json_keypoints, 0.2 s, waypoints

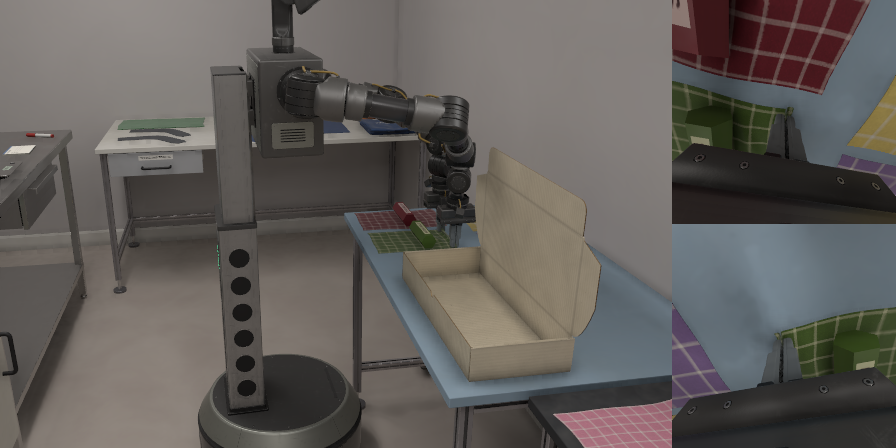R 542 -166 14, 1 5 -100, -100 5 0, 2. L 550 -27 14, 0 -5 -100, 100 -5 0, 2. Base. Camera -221 -1989 776, 20 92 -34, 98 -21 -1
{"right": {"points": [541.5, -172.1, 133.6, 553.3, -166.1, 13.8, 531.3, -165.0, 13.7]}, "left": {"points": [550.4, -20.7, 133.6, 561.4, -27.2, 13.8, 539.5, -26.1, 13.7]}, "base": [0.0, 0.0, 0.000]}

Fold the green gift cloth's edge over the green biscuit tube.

{"right": {"points": [537.3, -172.9, 144.5, 550.3, -166.9, 24.8, 527.1, -165.7, 24.6]}, "left": {"points": [546.5, -19.2, 145.2, 558.8, -26.1, 25.4, 535.3, -24.9, 25.3]}, "base": [0.2, 0.0, 0.000]}
